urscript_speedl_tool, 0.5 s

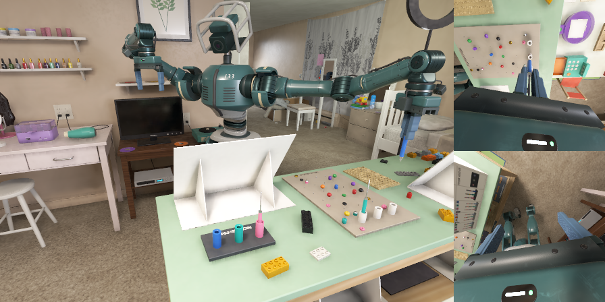R -319 100 1044, 0 100 0, -88 0 47, 110. L 547 214 710, 0 100 0, 7 0 -100, 10. Base. Camera 504, 0 35 94, 100 1 0

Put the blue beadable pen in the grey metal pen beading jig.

speedl(in_tool([0.000, 0.000, 0.000, 0.00, 0.00, 0.00]), a=5) # right
rq_move(0) # right
speedl(in_tool([-0.177, 0.037, 0.037, 0.00, 0.00, 0.45]), a=5) # left
rq_move(255) # left
set_base([0.000, 0.000, 0.000])
